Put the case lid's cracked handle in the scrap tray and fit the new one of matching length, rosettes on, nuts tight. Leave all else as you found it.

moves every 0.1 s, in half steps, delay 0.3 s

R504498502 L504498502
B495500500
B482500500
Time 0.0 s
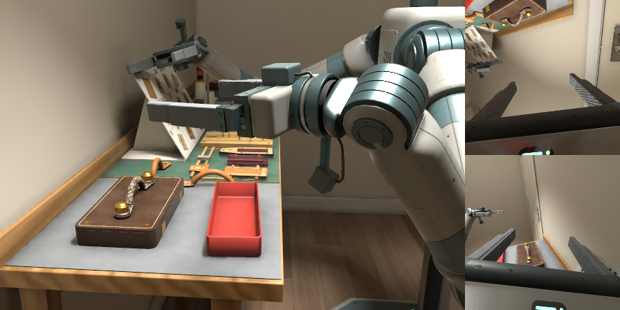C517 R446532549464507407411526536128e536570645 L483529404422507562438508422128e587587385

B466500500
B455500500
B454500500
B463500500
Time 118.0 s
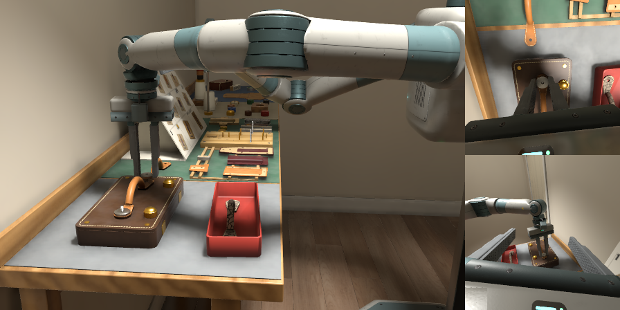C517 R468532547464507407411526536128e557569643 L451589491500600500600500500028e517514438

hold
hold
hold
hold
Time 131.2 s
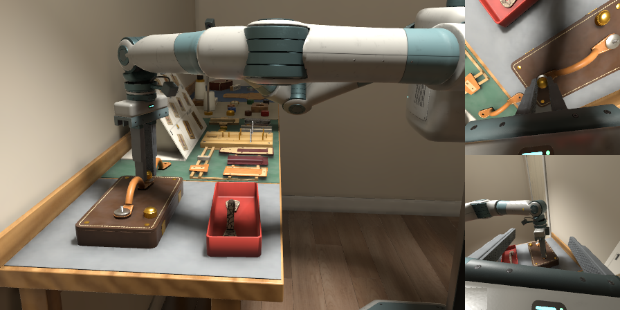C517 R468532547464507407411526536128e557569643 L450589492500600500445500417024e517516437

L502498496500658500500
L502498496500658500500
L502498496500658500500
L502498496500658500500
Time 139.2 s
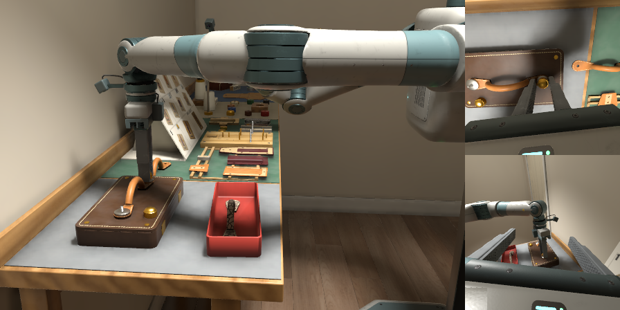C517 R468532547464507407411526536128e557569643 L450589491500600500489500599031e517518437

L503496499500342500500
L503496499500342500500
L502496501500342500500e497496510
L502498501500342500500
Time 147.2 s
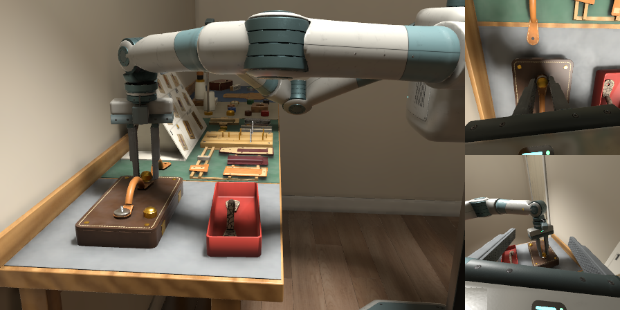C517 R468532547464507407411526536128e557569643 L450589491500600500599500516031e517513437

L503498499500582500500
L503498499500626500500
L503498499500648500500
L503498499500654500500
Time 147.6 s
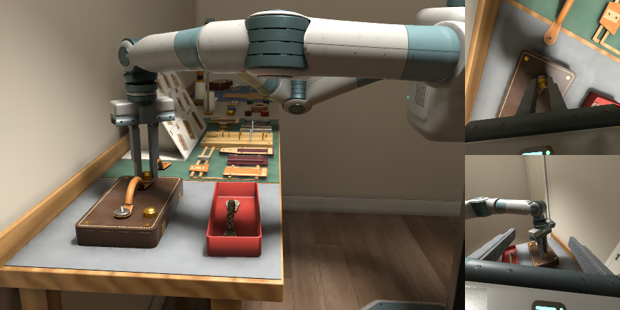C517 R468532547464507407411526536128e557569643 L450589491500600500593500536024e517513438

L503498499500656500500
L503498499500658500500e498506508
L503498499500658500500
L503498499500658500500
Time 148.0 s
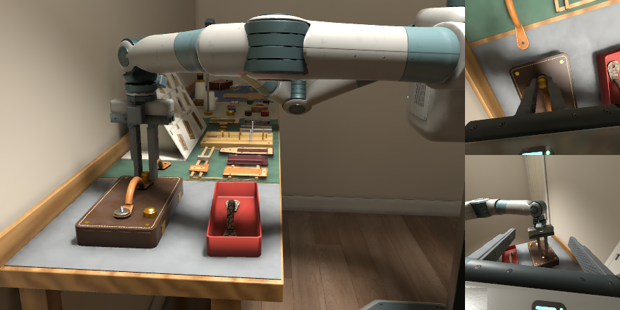C517 R467532547464507407411526536128e557569643 L450589491500600500595500469024e517514437

L503498499500658500500
L503498499500658500500
L503498499500658500500
L503498499500658500500
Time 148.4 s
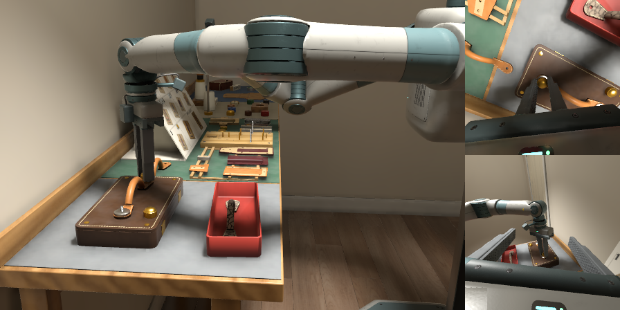C517 R468532547464507407411526536128e557569643 L450589491500600500531500405024e517515437

L503498499500658500500
L504498497500658500500
L504498497500658500500
L504498497500658500500
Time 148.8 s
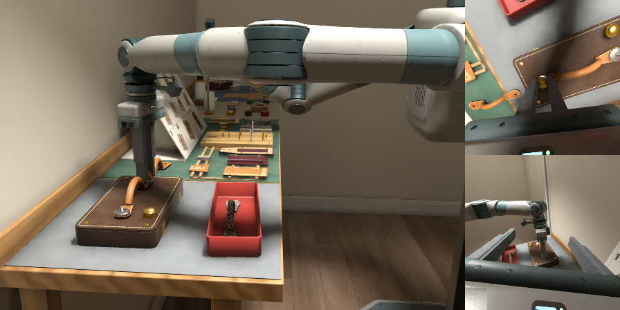C517 R468532547464507407411526536128e557569643 L450589491500600500450500413024e517516438

L504498497500658500500e499500506
L504498497500658500500
L504498497500658500500
L504498497500658500500
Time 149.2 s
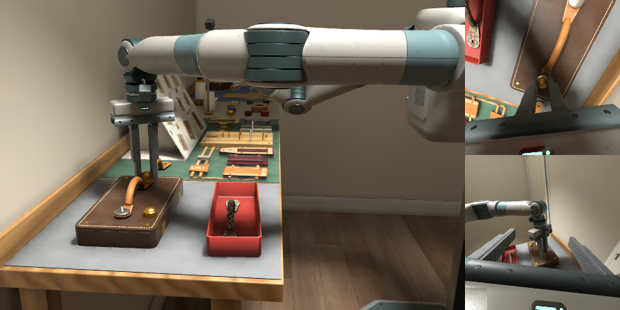C517 R468532547464507407411526536128e557569643 L450589492500600500402500479024e517517437

L504498497500658500500
L501498498500658500500
L501498498500650500500
L501498498500612500500
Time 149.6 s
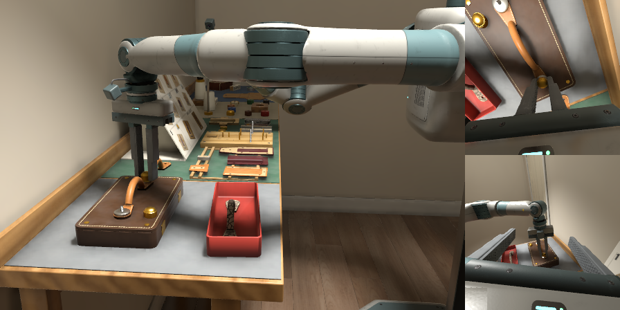C517 R468532547464507407411526536128e557569643 L450589492500600500413500550024e517517437

L503498499500568500500
hold
L505498498500512500500
hold
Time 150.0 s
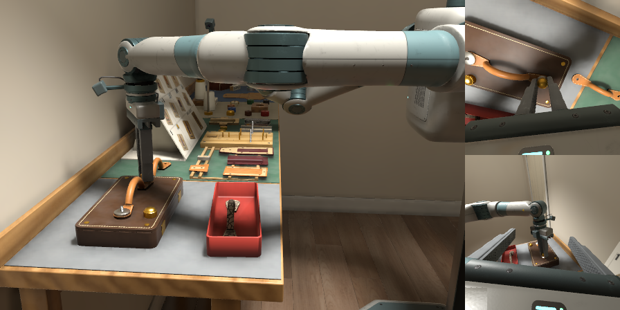C517 R468532547464507407411526536128e557569643 L450589491500600500471500596024e517518437

hold
L503498499500546500500
L503498499500582500500
L503498499500582500500
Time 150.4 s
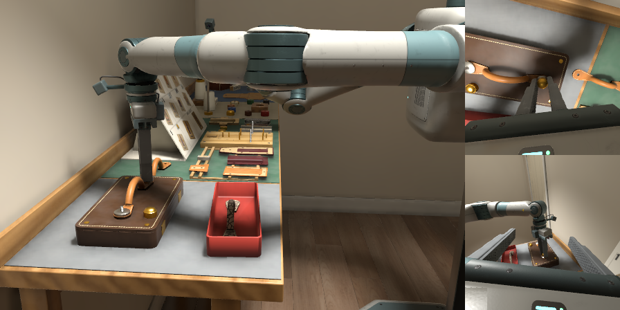C517 R468532547464507407411526536128e557569643 L450589491500600500475500597023e517518437

L503498499500556500500
hold
hold
hold
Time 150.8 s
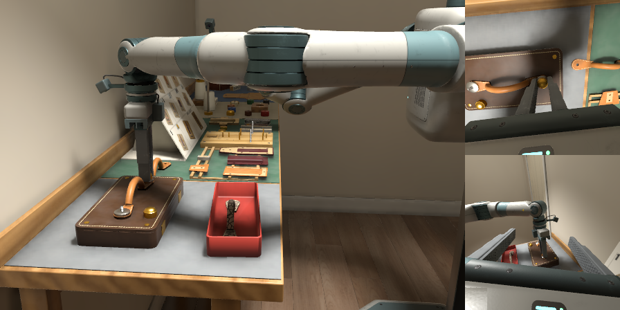C517 R468532547464507407411526536128e557569643 L450589491500600500510500599024e517519437

hold
L503498499500546500500
L503498499500582500500
L503498499500582500500
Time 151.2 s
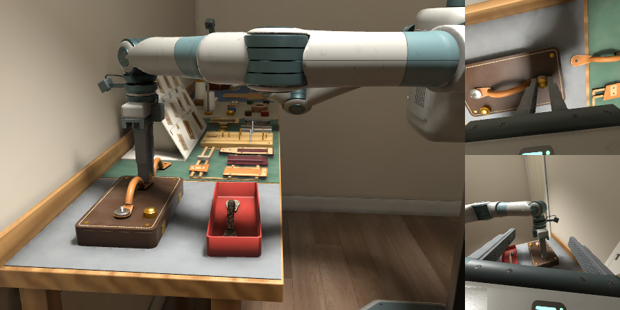C517 R468532547464507407411526536128e557569643 L450589491500600500514500599024e517519437

hold
hold
hold
hold
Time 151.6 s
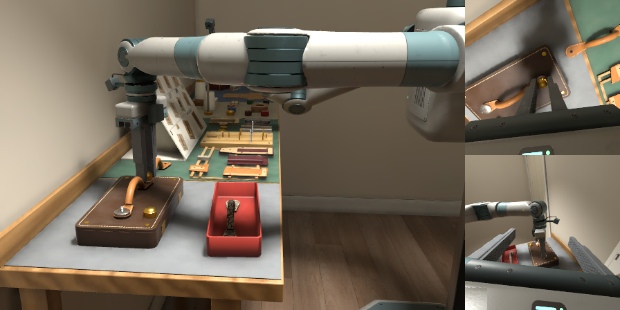C517 R468532547464507407411526536128e557569643 L450590491500600500545500589024e517519437

hold
L501498498500504500510
hold
hold
hold
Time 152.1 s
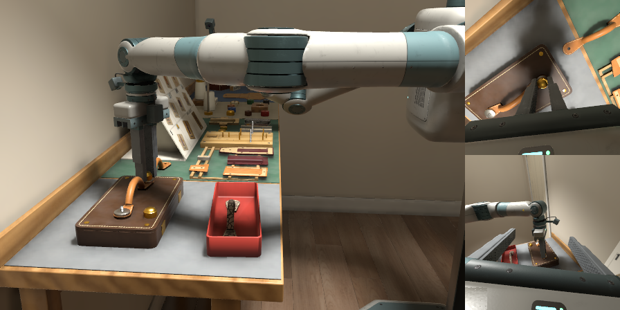C517 R468532547464507407411526536128e557569643 L450590491500600500550500586024e517519437

L504498502500494500500
L502492501499456502500
L503486499499412502500
L503476499500376500500e499486506
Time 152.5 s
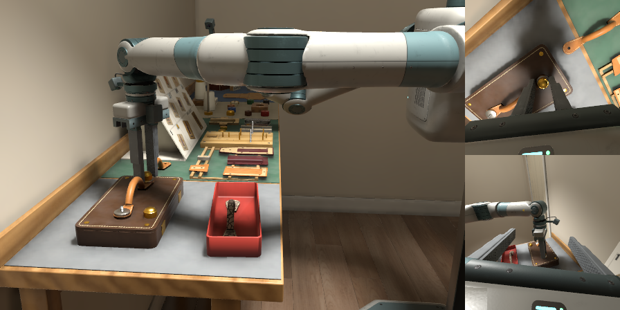C517 R468532547464507407411526536128e557569643 L450590491501600500551500586034e517519437

L504468497500358500500e499482506
L505454487500352500500e505472496
L509442471500350500500e507466483
L514442437500348500500
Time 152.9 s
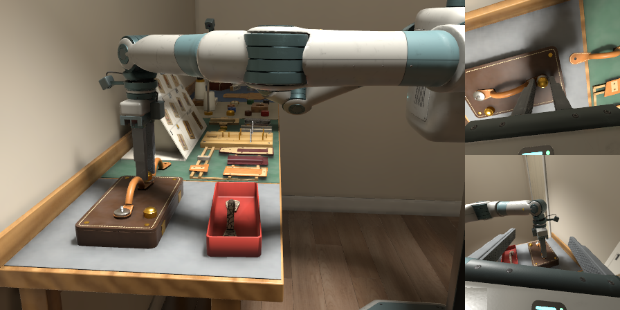C517 R468532547464507407411526536128e557569643 L450588491500600500511500599034e517518437

L523454405500348500500
L528472378500348500500
L530488366500348500500
L530494362500348500500
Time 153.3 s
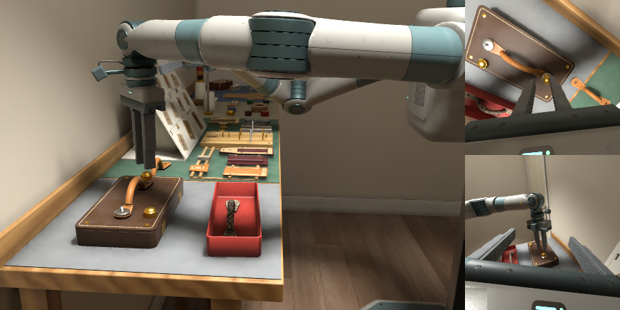C517 R467532547464507407411526536128e557569643 L451580486500600500436500577034e518513434

L531502364500348500500
L529518372500348500500
L528536387500352500500e544512428
L520548418500374500500
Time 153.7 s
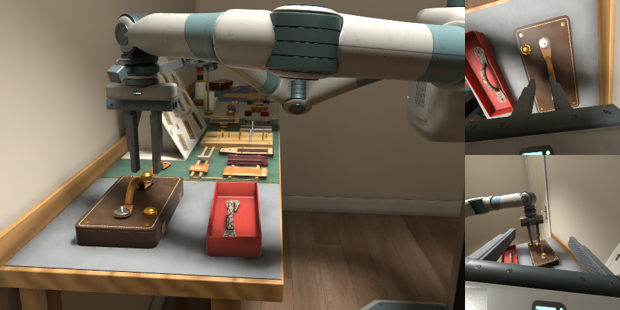C517 R468532547464507407411526536128e557569643 L455578466500600500400500508034e524511419

L514548450500400500500
L508536477500436500500
hold
hold
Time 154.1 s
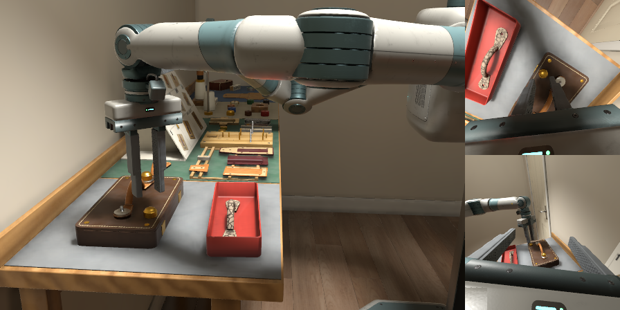C517 R468532546464507407411526536128e557569643 L459583449500600500422500438034e532512406

hold
hold
hold
L502510501500486500500
